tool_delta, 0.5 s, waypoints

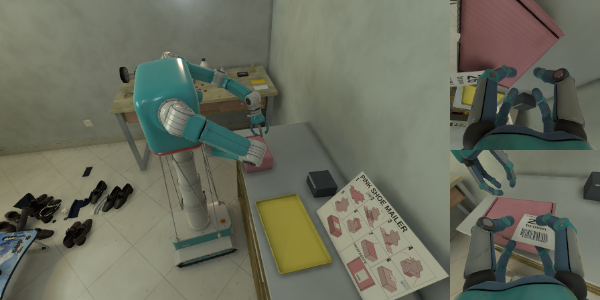R 47 860 956, 77 44 46, 1 72 -70, 51, tips 0 -32 123, 32 0 123, 0 33 124, -32 0 123. L 161 856 1080, 22 95 -23, 2 23 97, 40, tips 0 27 124, 27 0 123, 0 -26 123, -27 0 123. Base. Camera 1842, -4 67 74, 100 6 0

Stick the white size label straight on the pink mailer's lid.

R500499499500500500499t500500500i499500500m500500500r500500499 L500500500500500500501t500500500i500500500m500500500r500500500 B500500500
